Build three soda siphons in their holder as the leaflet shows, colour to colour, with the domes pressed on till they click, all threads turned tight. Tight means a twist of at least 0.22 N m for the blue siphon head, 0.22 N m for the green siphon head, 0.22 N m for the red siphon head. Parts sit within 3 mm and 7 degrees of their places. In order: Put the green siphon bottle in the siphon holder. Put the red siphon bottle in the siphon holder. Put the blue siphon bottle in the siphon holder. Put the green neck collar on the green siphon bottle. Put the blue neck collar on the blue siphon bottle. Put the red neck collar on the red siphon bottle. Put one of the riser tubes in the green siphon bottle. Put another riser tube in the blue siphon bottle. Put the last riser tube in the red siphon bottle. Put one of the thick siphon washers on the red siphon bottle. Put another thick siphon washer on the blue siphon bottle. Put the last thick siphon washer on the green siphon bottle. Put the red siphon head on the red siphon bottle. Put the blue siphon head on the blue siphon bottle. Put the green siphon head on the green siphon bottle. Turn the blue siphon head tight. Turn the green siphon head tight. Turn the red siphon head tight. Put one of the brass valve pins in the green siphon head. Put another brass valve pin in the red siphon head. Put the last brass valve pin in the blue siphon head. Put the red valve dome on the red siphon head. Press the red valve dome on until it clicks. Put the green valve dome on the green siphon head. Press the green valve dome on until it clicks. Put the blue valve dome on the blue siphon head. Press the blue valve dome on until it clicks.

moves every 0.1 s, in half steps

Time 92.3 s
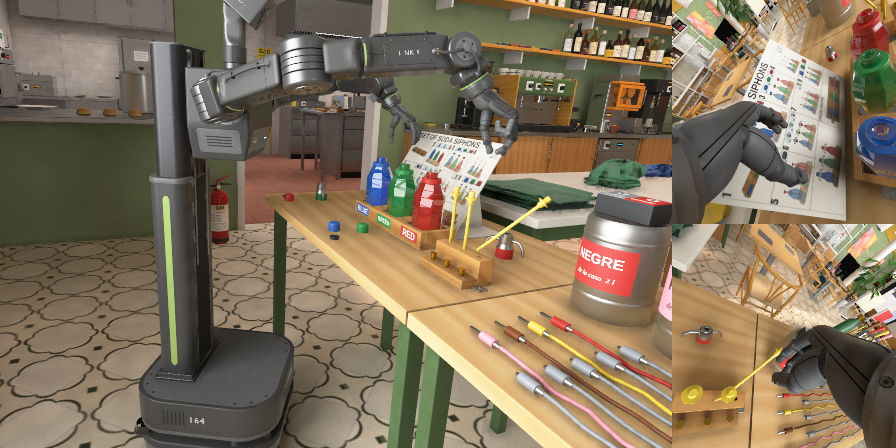C516 R583521480500600500599500490008t512531604i518559608m503544604r492534551l483533546e485487474 L557532620501600500410500544063t513498605i520423605m505423605r492466555l482467550e485488687

hold
hold
hold
hold
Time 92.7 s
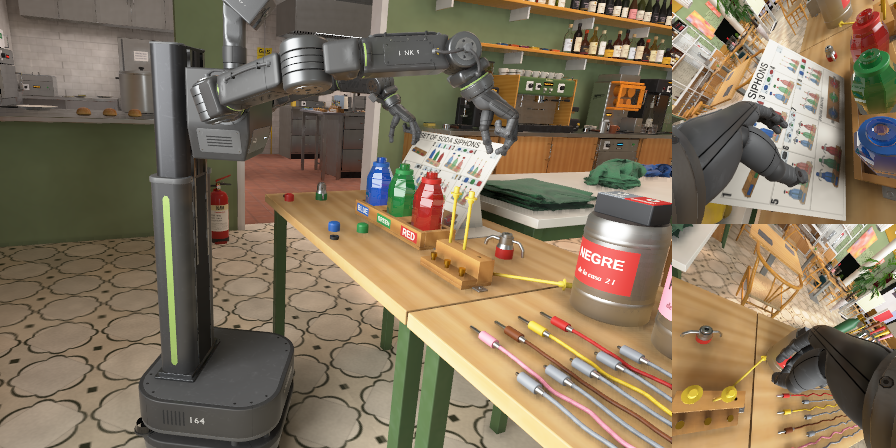C516 R583521480500600500599500490008t512531604i518559608m503544604r492534551l483533546e485487474 L557532620501600500410500544063t513498605i520423605m505423605r492466555l482467550e485488687

hold
hold
hold
Ri501496499m501503500r500500501l500500501
Rt500499500i502493499m501504501r500500502
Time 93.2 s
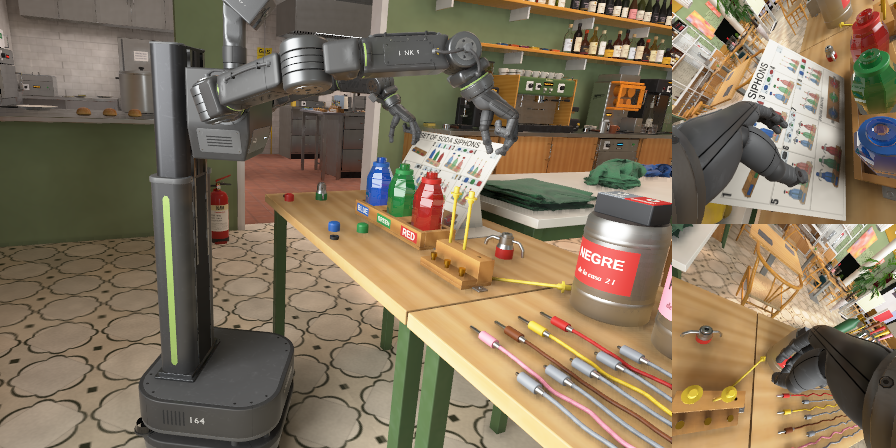C516 R583521480500600500599500490008t512531604i518557607m504545604r492534551l483533547e485487474 L557532620501600500410500544063t513498605i520423605m505423605r492466555l482467550e485488687

Rt500495500i502497498m501508501r500499502
Rt500489501i501504499m501511501r500500502l500500501
Rt500485500i500508499m501514500r500500502l500500501
Rt500483500i500512500m501516500l500500501
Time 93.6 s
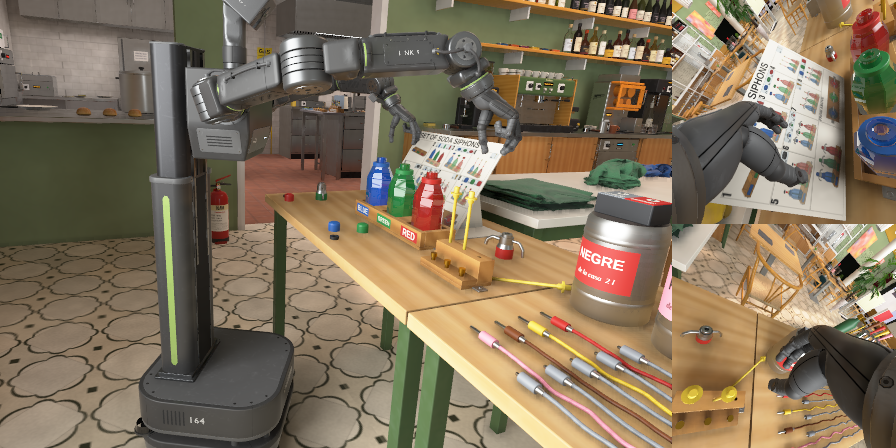C516 R583521480500600500599500490028t512518605i520560606m505559605r492533554l482533548e485487474 L557532620501600500410500544063t513498605i520423605m505423605r492466555l482467550e485488687

Rt500482500i500514500m500518500r500500502l500500501
Rt501485500i500519500m500516501l500500502
Rt500482499i500520499m500518500
Rt500484499i500516499m500516500
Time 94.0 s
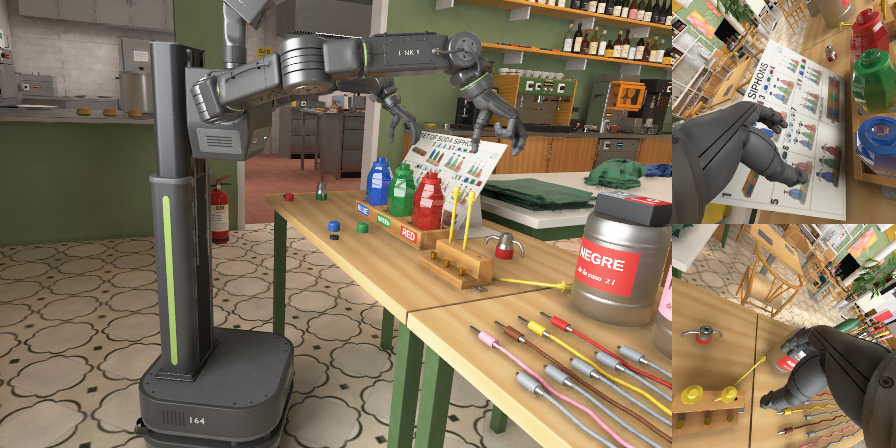C516 R583521480500600500599500490072t512497605i520583606m505581606r492533555l482533550e485487474 L557532620501600500410500544063t513498605i520423605m505423605r492466555l482467550e485488687

Rm500512500
Rt500497500i500502500m500502500
R492504506500494500500t500510501i500491501m500491500
R484514512500482500500t500512501i500487501m500489500
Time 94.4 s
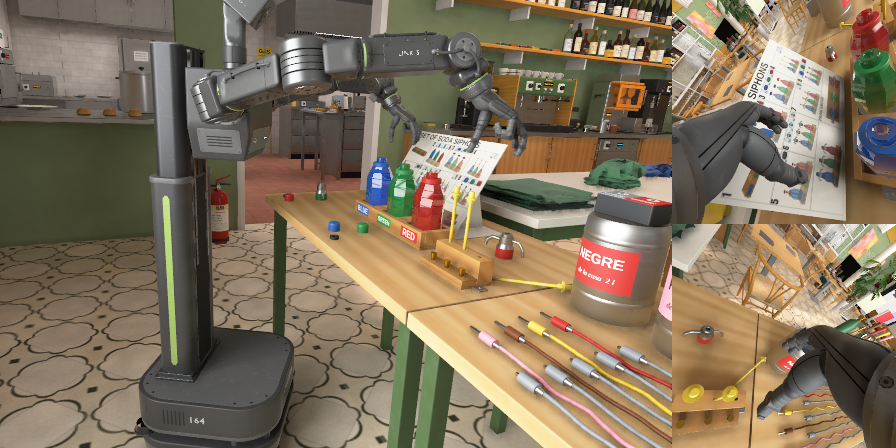C516 R582522480500600500600500492075t512494604i520582606m505582606r492533555l482533550e485487474 L557532620501600500410500544063t513498605i520423605m505423605r492466555l482467550e485488687

R478524517500472500500t500511501i500489500m500489500
R473530519500464500500i500491499m500489499
R471540521502462500500t500503499i500490500m500489500
R471550521502462500500t500503498i500490500m500490500
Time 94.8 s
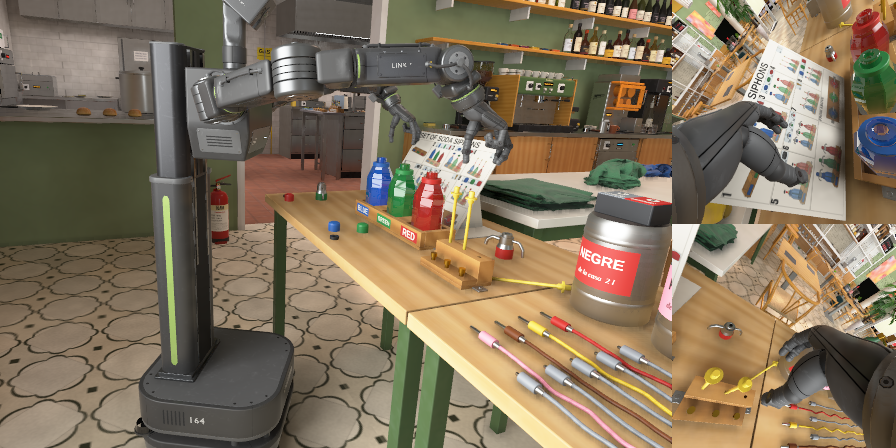C516 R578528484500600500599500513052t512504605i520568605m505569605r492533555l482533550e481490469 L557532620501600500410500544063t513498605i520423605m505423605r492466555l482467550e485488687

R478552517502472500500t500507499i500495500m500495500
R486548510500482500500t500510500i500497500m500496500
R492534504t500502500i500497500
Rt501505500i500495500m500495499r500501498l500500499
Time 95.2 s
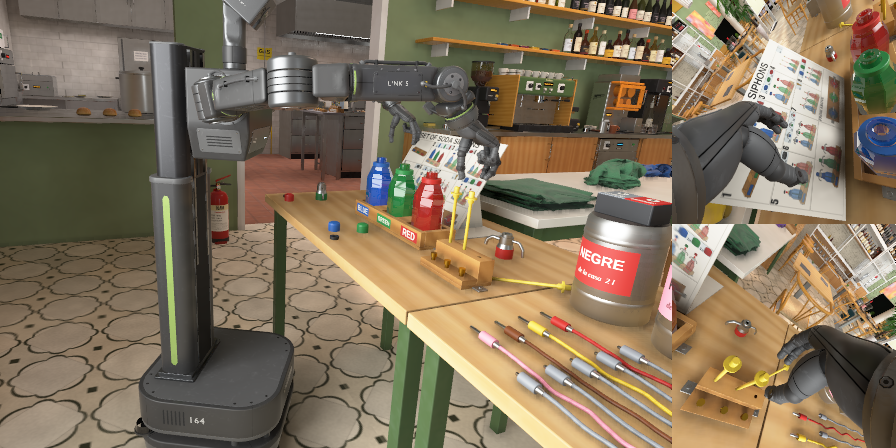C516 R576536485500600500597500524039t512511605i520563605m505564605r492533555l482533550e480495466 L557532620501600500410500544063t513498605i520423605m505423605r492466555l482467550e485488687

Rt500503500i501500500m501500500r500501500l501500500
Rt500504500i500500499m500499500l501500500
Ri500502500m500502500r500500501l500500501
Rt500501500
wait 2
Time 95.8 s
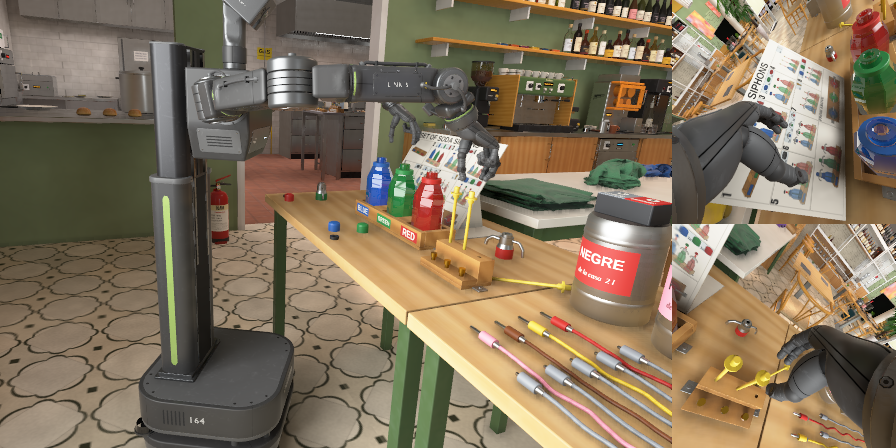C516 R576536485500600500597500524036t513515605i520563605m505564605r492534555l482533550e480496466 L557532620501600500410500544063t513498605i520423605m505423605r492466555l482467550e485488687

R498508502t500504500i500496500m500497500
R500518502t500506500i500495500m500496500
R500532500i500495500m500496500
R500538500t500505500i500495500m500496500e502512502
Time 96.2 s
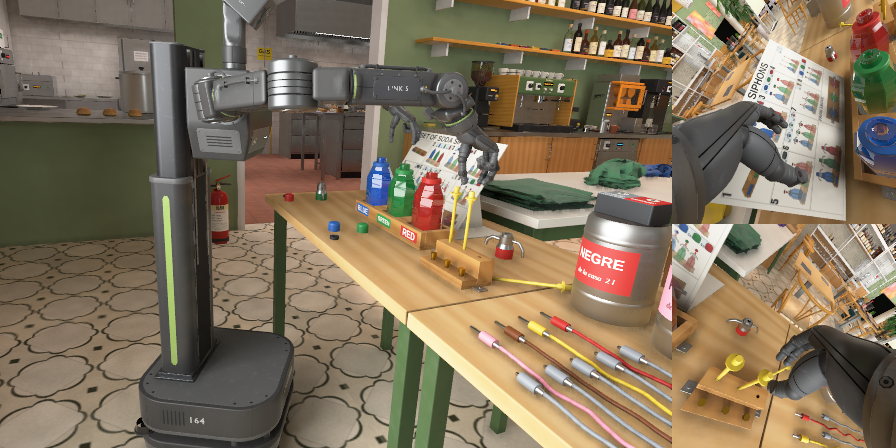C516 R576539486500600500597500524027t513520605i520559605m505560605r492534555l482533550e480497466 L557532620501600500410500544063t513498605i520423605m505423605r492466555l482467550e485488687

R498536500t500505500i500495500m500496500e504510502
R498526500t500505500i500494500m500496500e502508502
R498516500t500505500i500494500m500496500
Rt500505500i500494500m500496500
